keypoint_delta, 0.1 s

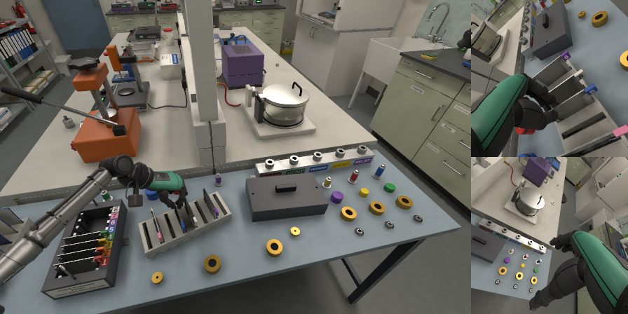R 399 100 358, 0 100 0, -4 0 100, 96, tips 15 -12 123, 21 106 124, 4 106 125, -13 107 122, -28 104 102. L -182 557 419, 0 100 1, -88 0 -47, 0, tips 15 -39 125, 24 -53 126, 6 -53 126, -10 -40 66, -21 -39 59. Base. Head -2 41. Camera 648, 0 66 75, 100 0 0

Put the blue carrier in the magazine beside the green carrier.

R500500500 L500474500t502485494i498506497m499504496r500500498l501500498 B500500500
